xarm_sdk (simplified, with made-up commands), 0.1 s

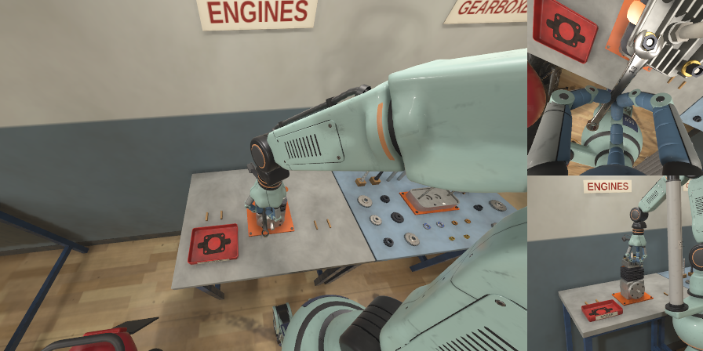R 310 156 257, 1 6 -100, -8 -99 -6, 7, tips 0 -15 135, 6 8 135, -7 7 135. Base. Head -8 50. Camera 47 198 744, 64 -9 -77, -14 -99 0
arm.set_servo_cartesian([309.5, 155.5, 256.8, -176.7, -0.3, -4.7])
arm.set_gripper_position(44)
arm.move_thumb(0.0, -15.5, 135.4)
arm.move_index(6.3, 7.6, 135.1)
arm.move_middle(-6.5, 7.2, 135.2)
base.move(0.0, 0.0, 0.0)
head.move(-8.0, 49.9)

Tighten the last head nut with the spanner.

arm.set_servo_cartesian([311.6, 169.6, 257.8, -175.7, -0.3, -13.2])
arm.set_gripper_position(0)
arm.move_thumb(0.0, -7.3, 130.2)
arm.move_index(-0.5, -0.4, 128.6)
arm.move_middle(0.6, -0.7, 128.6)
